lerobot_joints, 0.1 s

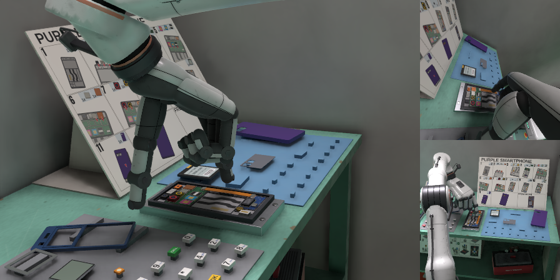R joints -18 35 62 -76 136 80, 643 87 823, 2 5 -100, -41 -91 -5, 94, tips 22 -12 176, 22 145 177, 9 62 106, -14 57 94, -30 56 85. Torso joints 238. Base. Camera 281 654 1098, 47 -83 -30, -88 -47 -5
{"j1.pos": -18.5, "j2.pos": 34.6, "j3.pos": 61.7, "j4.pos": -76.2, "j5.pos": 135.7, "j6.pos": 79.7, "grip.pos": 69, "thumb_x.pos": 21.5, "thumb_y.pos": -11.7, "thumb_z.pos": 176.2, "index_x.pos": 21.8, "index_y.pos": 144.7, "index_z.pos": 177.0, "middle_x.pos": 8.5, "middle_y.pos": 61.6, "middle_z.pos": 105.6, "ring_x.pos": -13.8, "ring_y.pos": 57.1, "ring_z.pos": 94.1, "little_x.pos": -29.9, "little_y.pos": 55.5, "little_z.pos": 84.8, "t1.pos": 238.4, "forward.pos": 0.0, "left.pos": 0.0, "turn_left.pos": 0.0}

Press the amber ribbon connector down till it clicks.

{"j1.pos": -18.4, "j2.pos": 34.1, "j3.pos": 62.4, "j4.pos": -75.9, "j5.pos": 135.0, "j6.pos": 79.7, "grip.pos": 64, "thumb_x.pos": 21.5, "thumb_y.pos": -4.7, "thumb_z.pos": 176.2, "index_x.pos": 21.8, "index_y.pos": 134.7, "index_z.pos": 178.0, "middle_x.pos": 8.6, "middle_y.pos": 61.5, "middle_z.pos": 105.7, "ring_x.pos": -13.8, "ring_y.pos": 57.1, "ring_z.pos": 94.2, "little_x.pos": -29.5, "little_y.pos": 55.6, "little_z.pos": 84.8, "t1.pos": 238.5, "forward.pos": 0.0, "left.pos": 0.0, "turn_left.pos": 0.0}
